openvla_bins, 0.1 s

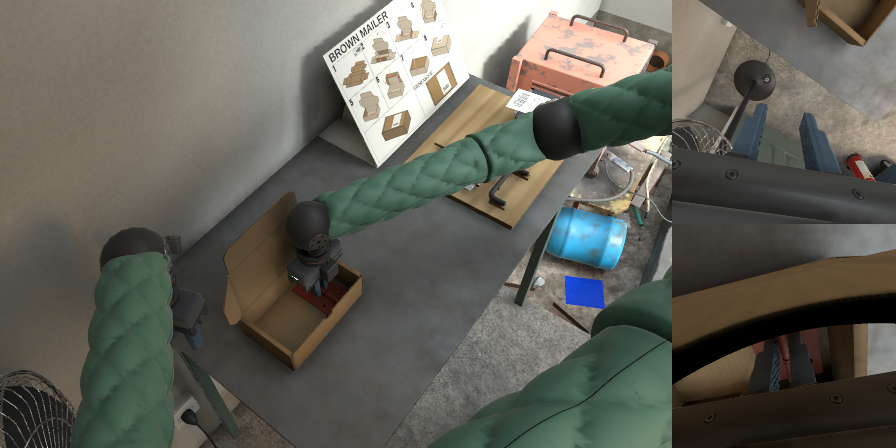R -35 130 1191, 6 61 79, 62 -64 45, 11. L -239 178 909, 8 62 78, 94 20 -26, 35. Camera 1041, -6 -61 -79

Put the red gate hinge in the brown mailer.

128 129 129 128 128 128 0 128 128 128 128 128 128 82
